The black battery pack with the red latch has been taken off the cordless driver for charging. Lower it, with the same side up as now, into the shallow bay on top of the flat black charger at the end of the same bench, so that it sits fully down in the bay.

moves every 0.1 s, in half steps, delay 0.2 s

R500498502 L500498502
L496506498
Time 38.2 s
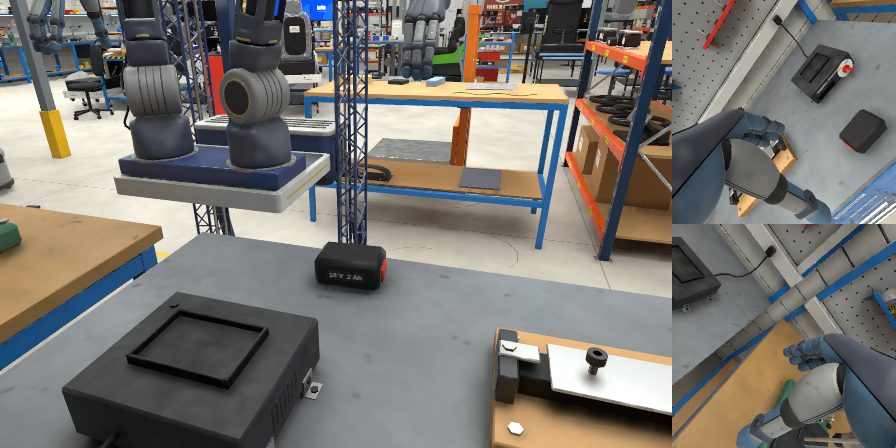C525 R404506434500600500466500406081t513490603i518589604m503590605r489590602e390446537 L531517429500600500533500594080t513510603i518411604m503411605r489410602e476448492

L487518493
L476536486500498500500
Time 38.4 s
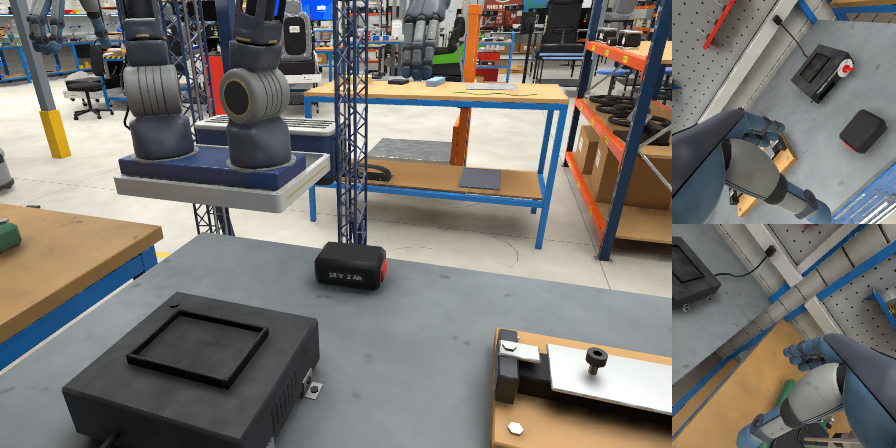C525 R404506434500600500466500406081t513490603i518589604m503590605r489590602e390446537 L531518428500600500533500594080t513510603i518411604m503411605r489410602e476448492

L466554477500496500500
L457566470
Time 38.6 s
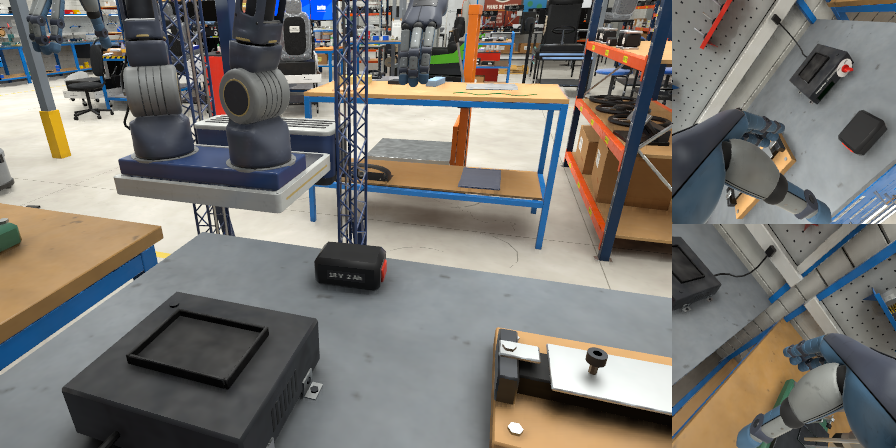C525 R404506434500600500466500406081t513490603i518589604m503590605r489590602e390446537 L527523426500600500532500595080t513510603i518411604m503411605r489410602e476448491

L455574468500498500500
L455578468498496500500
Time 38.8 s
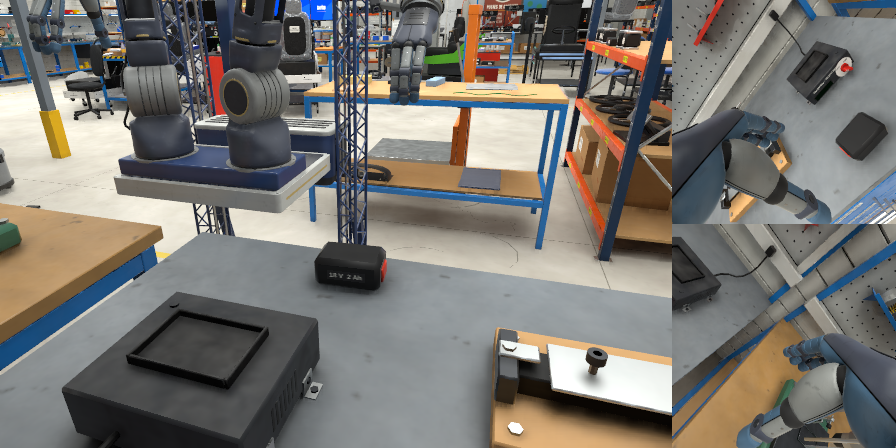C525 R404506434500600500466500406081t513490603i518589604m503590605r489590602e390446537 L524529423500600500532500595080t513510603i518411604m503411605r489410602e476449490

L455578468498496500500
L457578470500496498500
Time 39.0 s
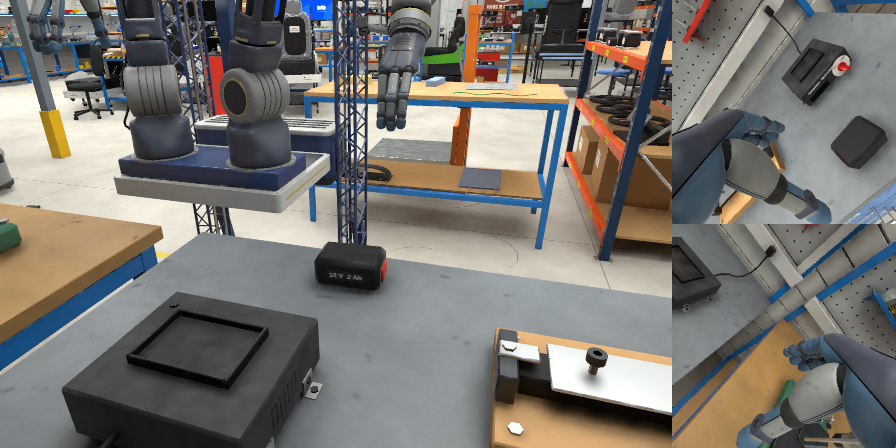C525 R404506434500600500466500406081t513490603i518589604m503590605r489590602e390446537 L517540418499600500530500595080t513510603i518411604m503411605r489410602e477449488

L459580472
L461582474500498500500
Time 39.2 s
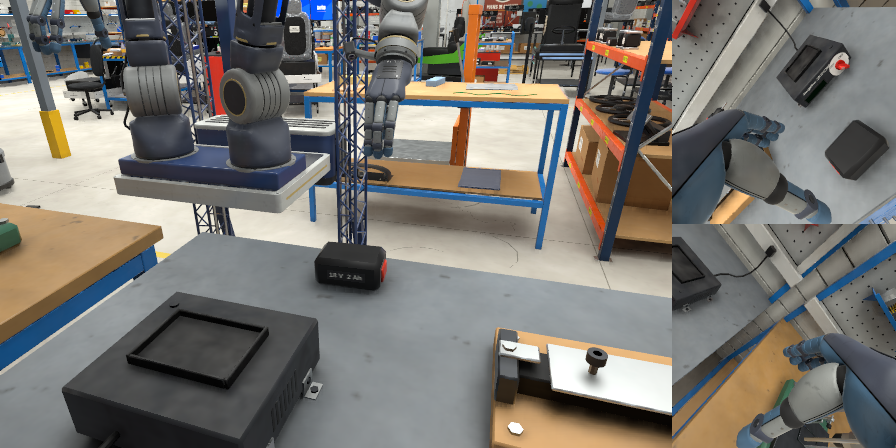C525 R404506434500600500466500406081t513490603i518589604m503590605r489590602e390446537 L514547416500600500529500596080t513510603i518411604m503411605r489410602e479450484

L463584476500496500500
L470578479
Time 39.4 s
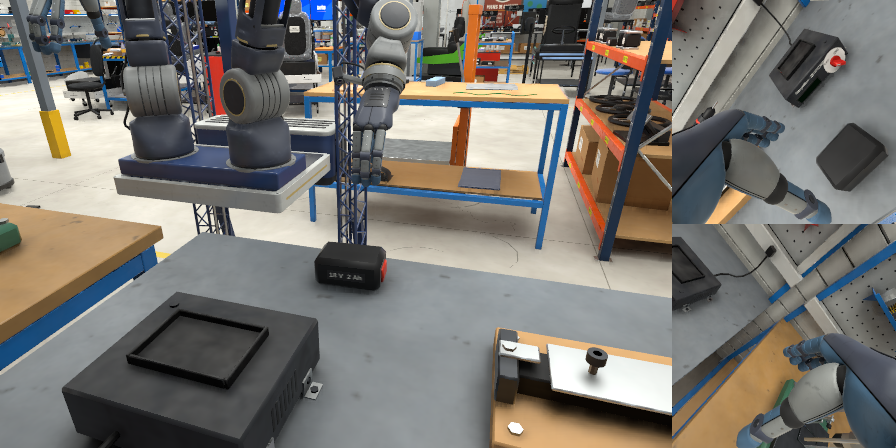C525 R404506434500600500466500406081t513490603i518589604m503590605r489590602e390446537 L509558412500600500528500596080t513510603i518411604m503411605r489410602e482452480

L476566486498498500500
L485548491
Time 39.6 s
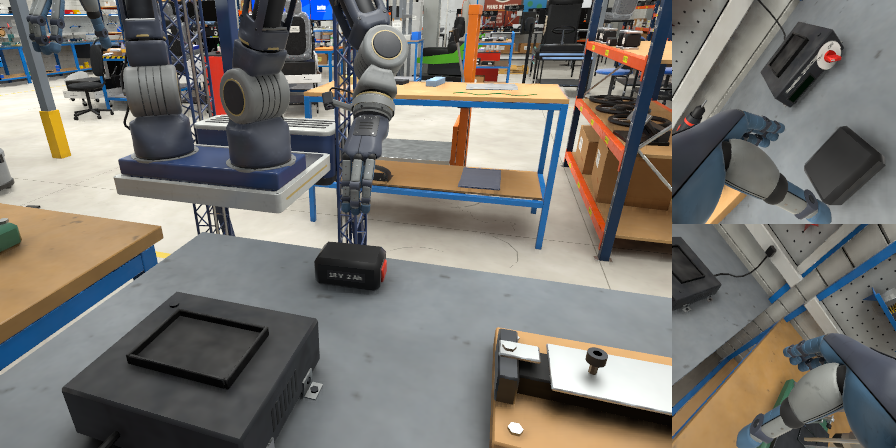C525 R404506434500600500466500406081t513490603i518589604m503590605r489590602e390446537 L506565410500600501527499596080t513510603i518411604m503411605r489410602e486455476

L492532497
L496516498
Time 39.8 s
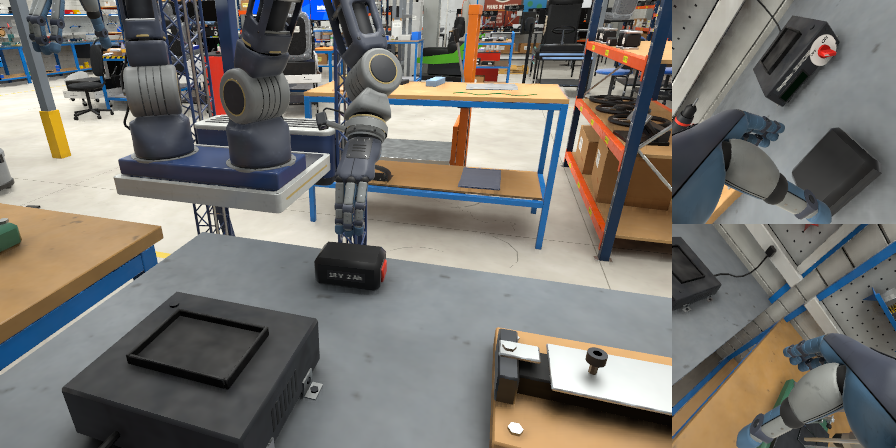C525 R404506434500600500466500406081t513490603i518589604m503590605r489590602e390446537 L504571409500600500526500596080t513510603i518411604m503411605r489410602e490458473

L498504500500500500500
hold
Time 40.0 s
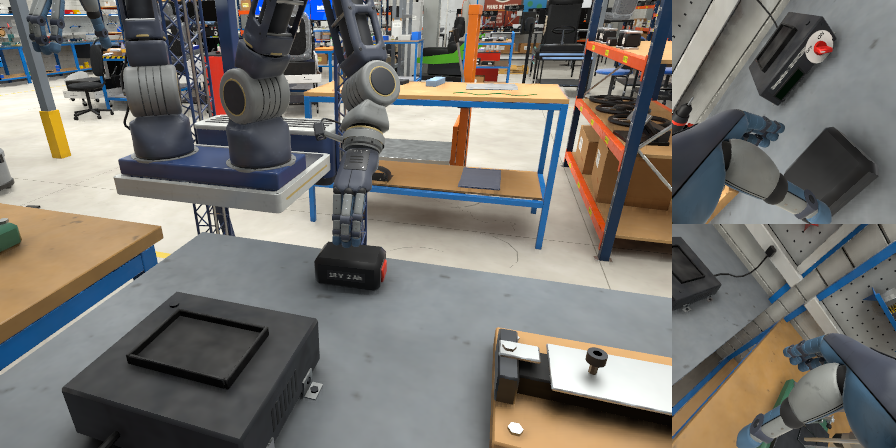C525 R404506434500600500466500406081t513490603i518589604m503590605r489590602e390446537 L504573408500600500526500596080t513510603i518411604m503411605r489410602e491459472

hold
hold
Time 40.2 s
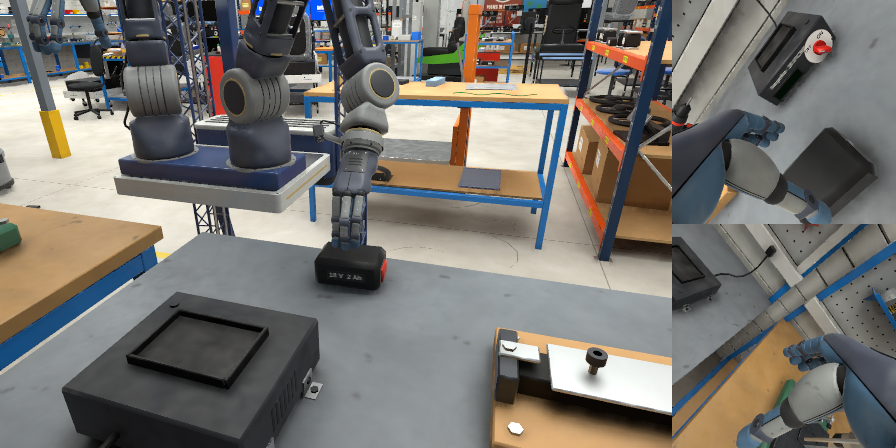C525 R404506433500600500466500406081t513490603i518589604m503590605r489590602e390446537 L504573408500600500526500596080t513510603i518411604m503411605r489410602e491459471

hold
L500496504
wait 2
L500500502
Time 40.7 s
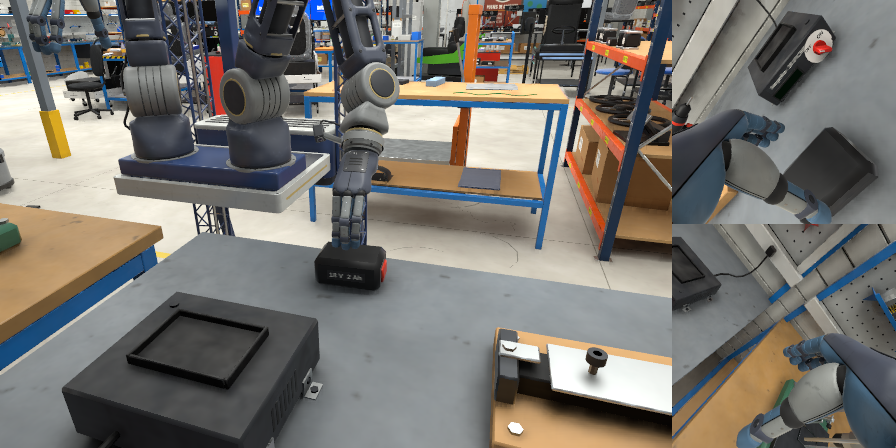C525 R404506434500600500466500406081t513490603i518589604m503590605r489590602e390446537 L504573408500600500526500596080t513510603i518411604m503411605r489410602e491459472

L500516502
L502536502
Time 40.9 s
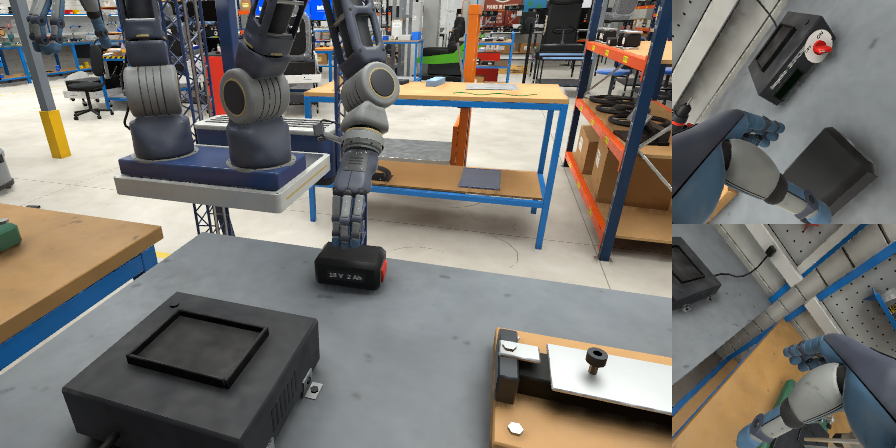C525 R404506434500600500466500406081t513490603i518589604m503590605r489590602e390446537 L504573408500600500526500596080t513510603i518411604m503411605r489410602e491459472

L502550502
L500552502t500496501i500505501m500505500r500505500
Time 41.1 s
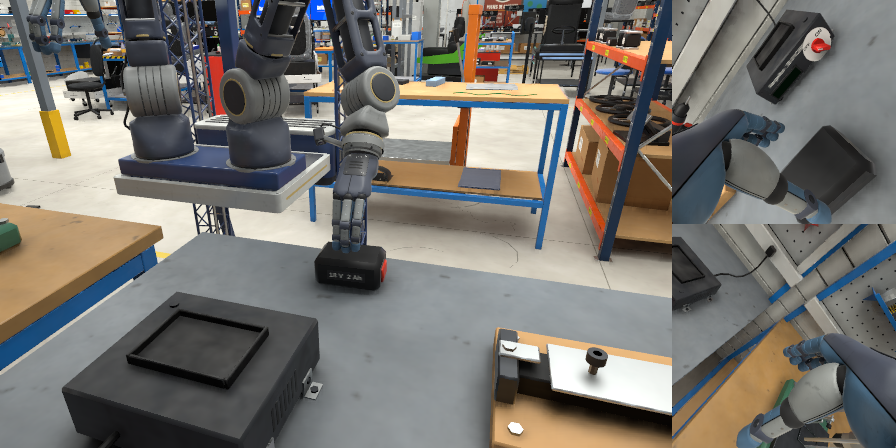C525 R404506434500600500466500406081t513490603i518589604m503590605r489590602e390446537 L504577408500600500526500596080t513510603i518411604m503411605r489410602e494461470

L500542502e530528483
L500526502t500496501i500506501m500505500r500505500e521518490
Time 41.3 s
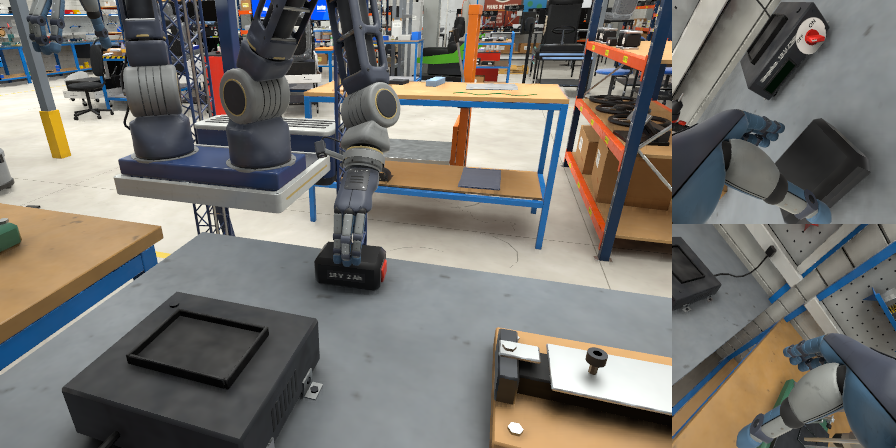C525 R404506433500600500466500406081t513490603i518589604m503590605r489590602e390446537 L504583408500600500526500596080t513509604i518413605m503412605r489411602e498465467

L500510502t500494500i500505500m500505500r500505500
Lt500494500i500505500m500505500r500505500
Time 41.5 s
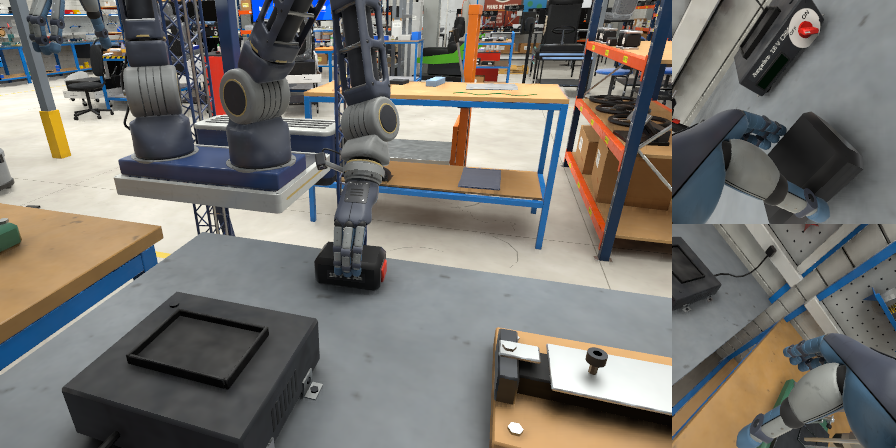C525 R404506433500600500466500406081t513490603i518589604m503590605r489590602e390446537 L504586408500600500526500596078t513506604i518417605m503415605r490415602e500467466

Lt500501500i500504500m500505500r500505500
Lt500502500i500499500m500505500r500505500
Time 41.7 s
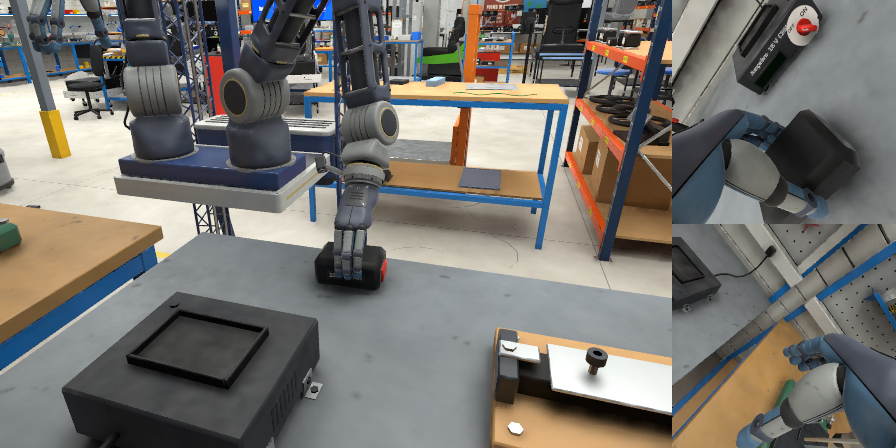C525 R404506434500600500466500406081t513490603i518589604m503590605r489590602e390446537 L504587408500600500526500596071t513503604i518420605m503419605r490419602e500467465

Lm500505500r500505500
Lt500489501i500505500m500501500r500501500
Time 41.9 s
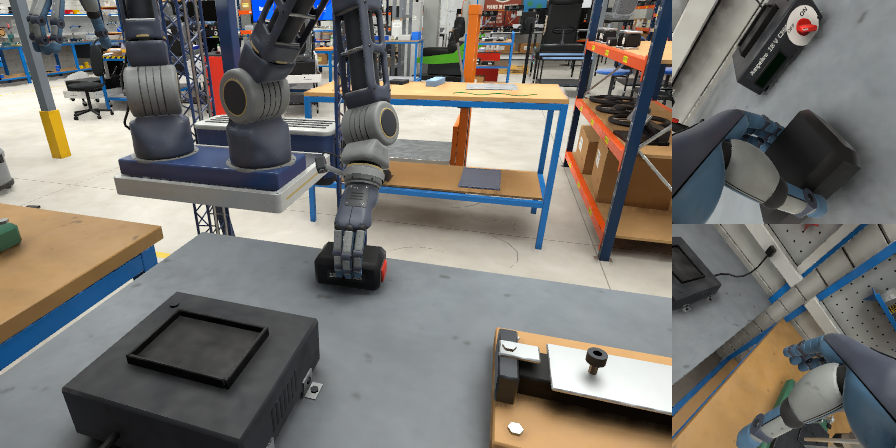C525 R404506433500600500466500406081t513490603i518589604m503590605r489590602e390446537 L504587408500600500526500596073t513506604i518419605m503422605r490422602e500467465

Lt501472501i500514501m500505500r500503500
Lt501458496i499522499m500510499r500505500
Lt502457495i499523499m500512499r500507500
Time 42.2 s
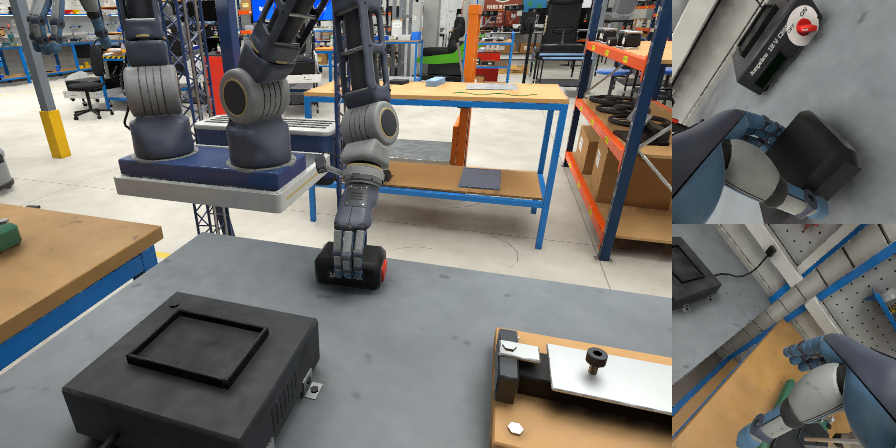C525 R404506434500600500466500406081t513490603i518589604m503590605r489590602e390446537 L504587408500600500526500596068t513502605i518422605m503421605r489422602e500467465

Lt502458494i499525499m500514499
L500496502
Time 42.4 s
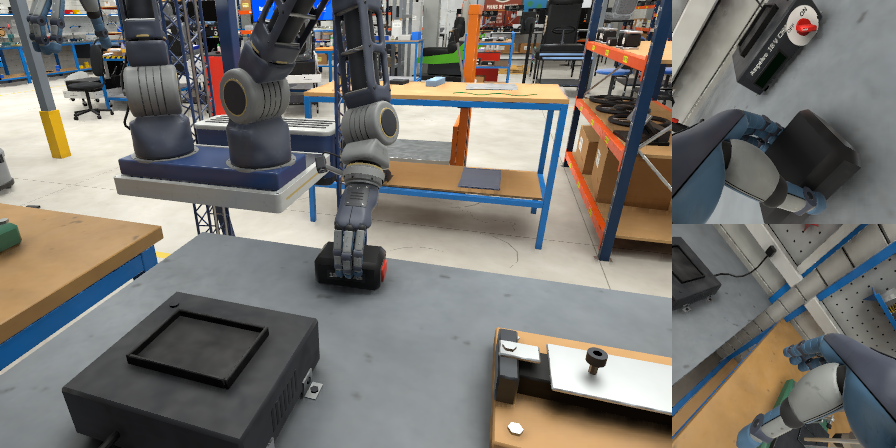C525 R404506434500600500466500406081t513490603i518589604m503590605r489590602e390446537 L504587408500600500526500596066t513501605i517422605m503422605r489422602e500467465

L500480502t501458494
L498456500t501459494
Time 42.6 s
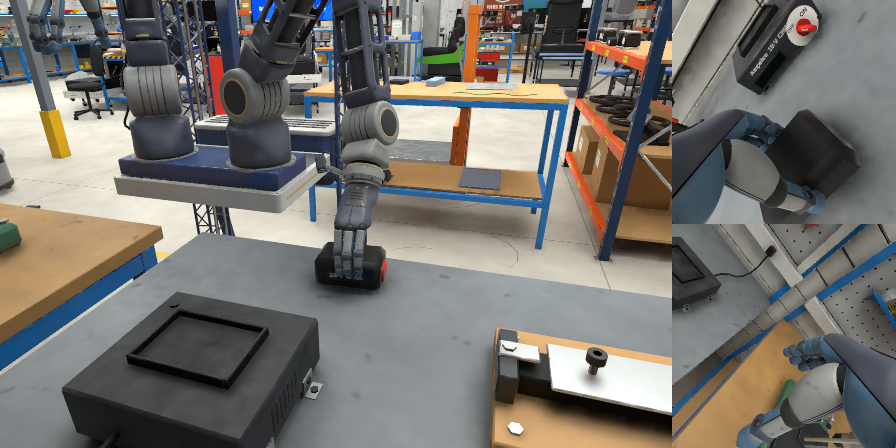C525 R404506433500600500466500406081t513490603i518589604m503590605r489590602e390446537 L504587408500600500527500596066t514500605i517422605m503422605r489422602e500467465

L493424493
L488400485
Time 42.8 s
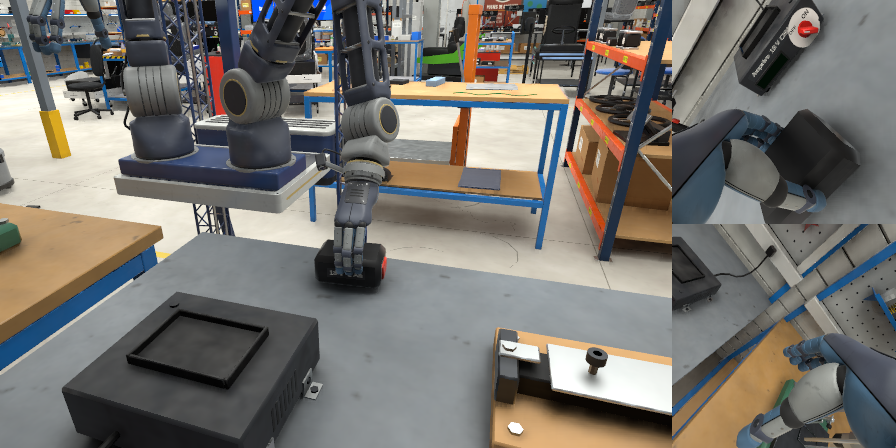C525 R404506433500600500466500406081t513490603i518589604m503590605r489590602e390446537 L504583408500600500526500596066t514500605i517422605m503422605r489422602e498465468

L481406476
L477426470t499459493i500526498r501508500
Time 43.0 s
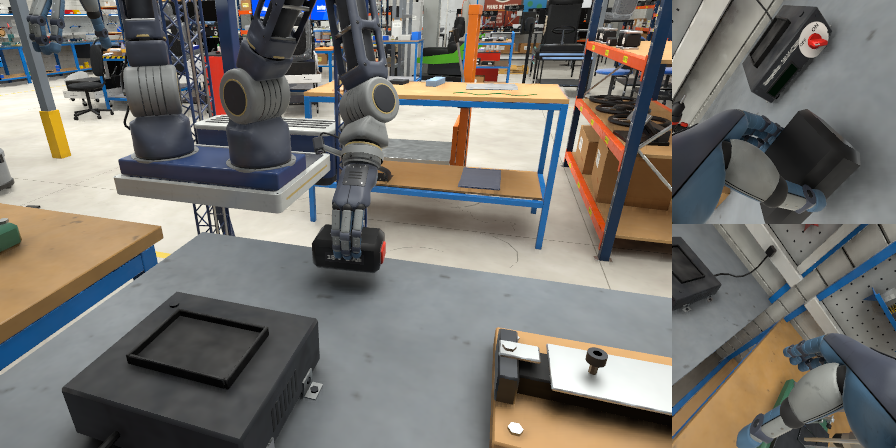C525 R404506433500600500466500406081t513490603i518589604m503590605r489590602e390446537 L503572406500600500527500596066t514500605i517422605m503422605r489422602e491459472

L479450472
L486466481
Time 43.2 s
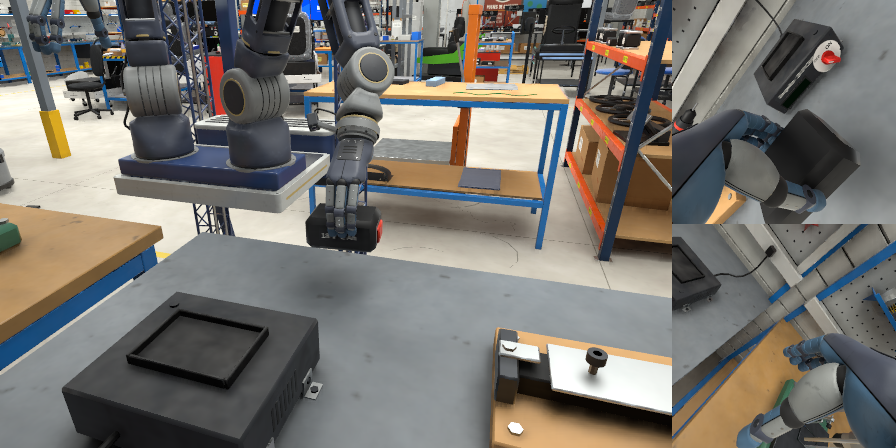C525 R404506433500600500466500406081t513490603i518589604m503590605r489590602e390446537 L500564403500600500527500596066t514500605i517422605m503422605r489422602e485456473

L493482493
hold
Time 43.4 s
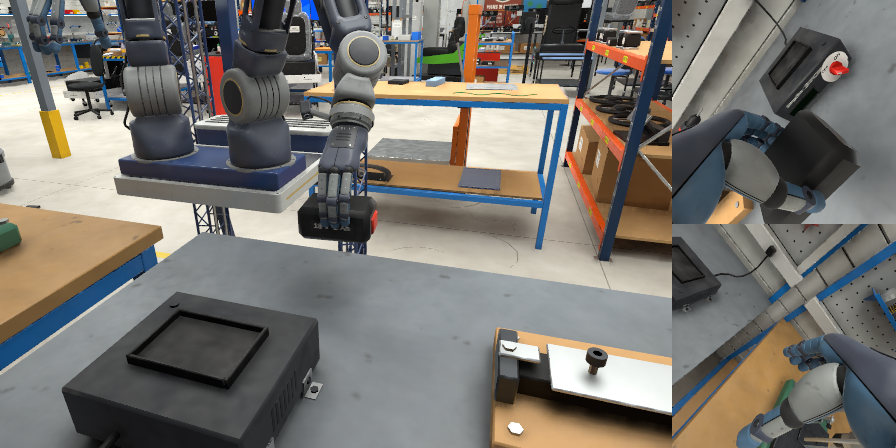C525 R404506433500600500466500406081t513490603i518589604m503590605r489590602e390446537 L498561400500600500526500596066t513501605i517422605m503422605r489422602e482455474

hold
hold
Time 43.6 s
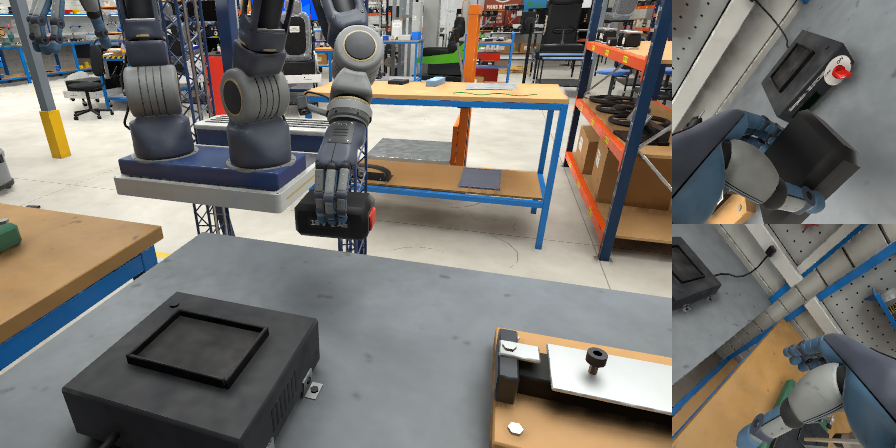C525 R404506433500600500466500406081t513490603i518589604m503590605r489590602e390446537 L498561400500600500526500596066t513501605i517422605m503422605r489422602e482455474

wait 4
L491490491
L479484474500502500500
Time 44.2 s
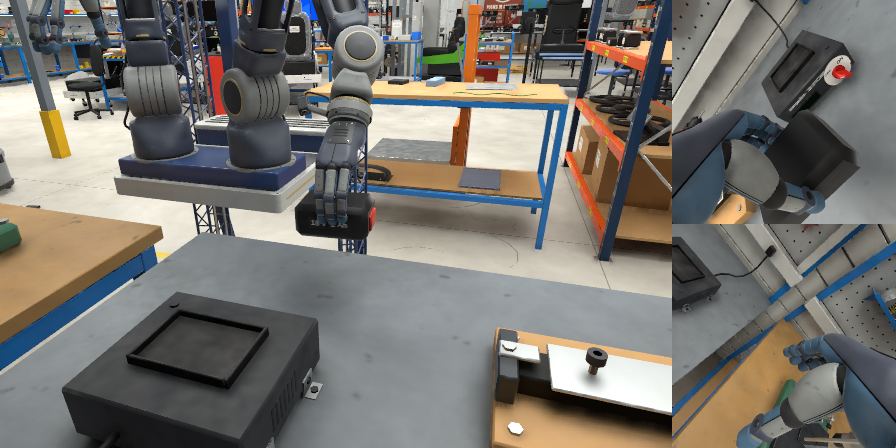C525 R404506433500600500466500406081t513490603i518589604m503590605r489590602e390446537 L498561400500600500526500596066t513501605i517422605m503422605r489422602e482455474

L465476453
L455474436498504500500
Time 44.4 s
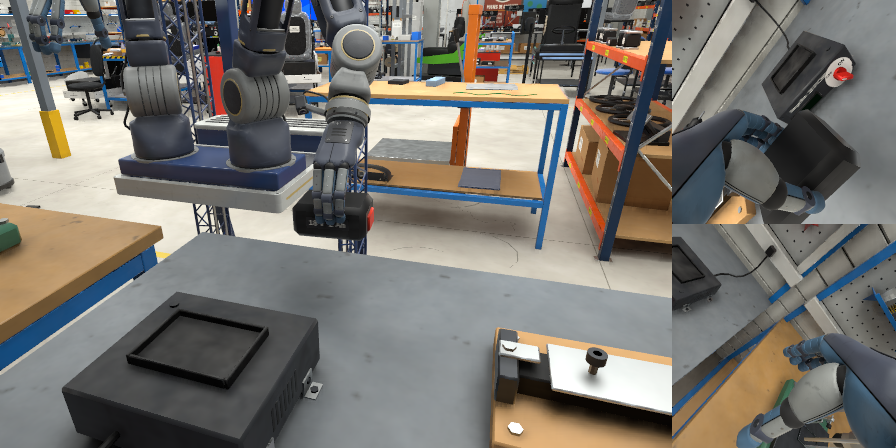C525 R404506433500600500466500406081t513490603i518589604m503590605r489590602e390446537 L495559396500600500527500596066t513501604i517422605m503422605r489422602e481455473

L444476423
L441480418500504500500
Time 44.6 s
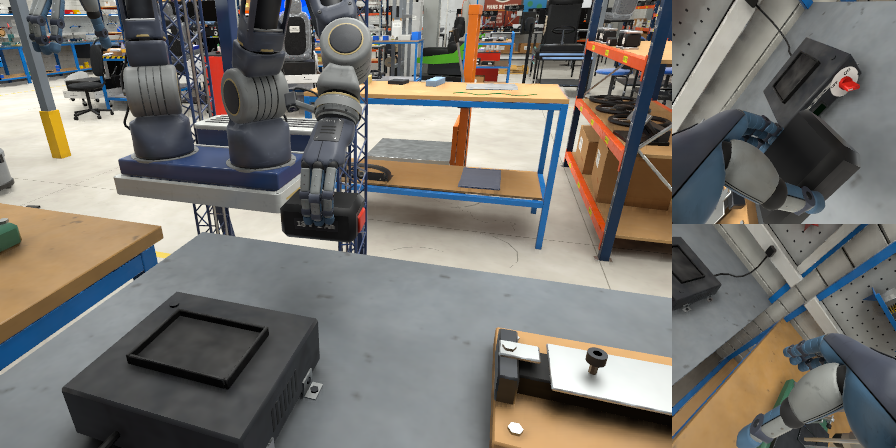C525 R404506433500600500466500406081t513490603i518589604m503590605r489590602e390446537 L491557390500600500528500596066t513501604i517422605m503422605r489422602e479455470

L439486416
L439492414498502500500
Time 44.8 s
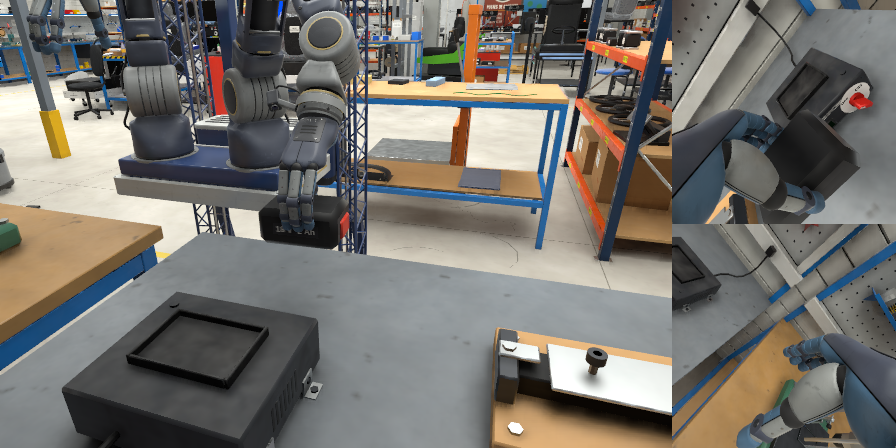C525 R404506433500600500466500406081t513490603i518589604m503590605r489590602e390446537 L485555381500600500530500595066t513501604i517422605m503422605r489422602e476457464

L439496414498504500500
L439500416
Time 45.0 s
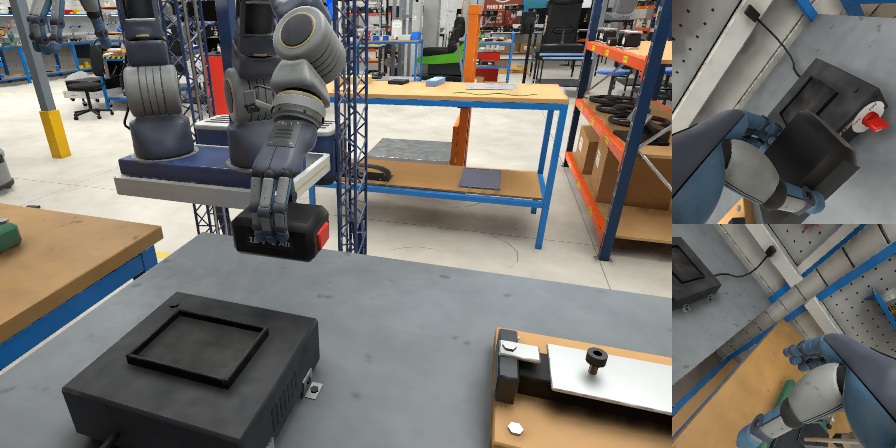C525 R404506433500600500466500406081t513490603i518589604m503590605r489590602e390446537 L478555371500600500530500595066t513501604i517422605m503422605r489422602e473460458

L442510422498504500500
L449518431
